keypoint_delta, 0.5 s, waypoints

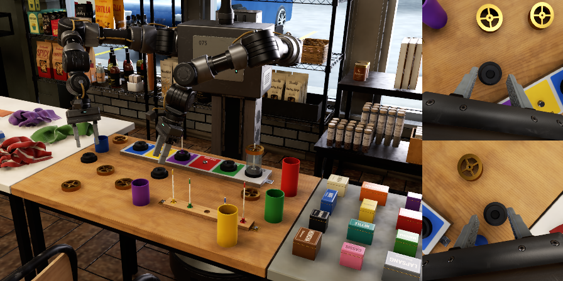R -431 602 1426, 15 93 -34, -91 0 -41, 53. L -166 600 1309, -34 93 -14, -39 0 92, 54. Base. Camera 669, 0 38 92, 100 -1 0

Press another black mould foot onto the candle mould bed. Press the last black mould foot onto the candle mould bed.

R499501499498501498497500500 L499503499500500498502500499 B500500500
